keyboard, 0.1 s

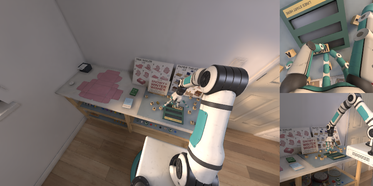R 327 762 466, -4 99 -13, -1 13 99, 18, tips 0 -18 146, 111 -36 131, 10 14 146, -10 14 146, -111 -36 131. Base. Camera 828, 0 78 62, 100 0 0

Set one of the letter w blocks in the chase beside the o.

> f1 i2 l1 z16 thumb 0 -4 0 middle 2 3 0 ring -2 3 0
